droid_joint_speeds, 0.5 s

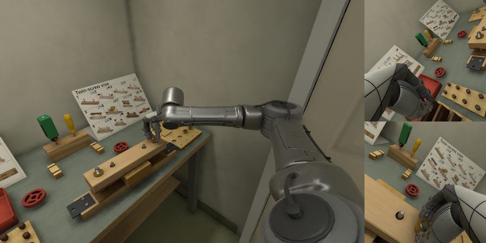R joints 49 73 -51 111 57 -59 47, 681 -362 955, 0 2 -100, 99 12 1, 27, tips 15 28 134, 26 70 135, 7 71 136, -11 46 60. L joints 60 78 -51 135 65 -69 55, 573 239 1053, 0 0 -100, -94 34 0, 0, tips 18 -45 134, 26 -55 135, 6 -53 135, -11 -45 65. Torso joints 698. Base. Head -40 31. Camera 124 -58 1419, 65 -55 -52, -64 -76 0

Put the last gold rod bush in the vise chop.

[-0.02, -0.01, 0.00, -0.01, -0.02, 0.01, 0.00, 0.89, 0.000, -0.005, 0.002, 0.000, 0.003, 0.000, 0.000, 0.003, 0.001, 0.000, 0.000, 0.000, 0.00, 0.00, 0.00, 0.00, 0.00, 0.00, 0.00, 1.00, 0.000, 0.000, 0.000, 0.000, 0.000, 0.000, 0.000, 0.000, 0.000, 0.000, 0.000, 0.000, 0.000, 0.000, 0.000, 0.000, 0.00, 0.00]
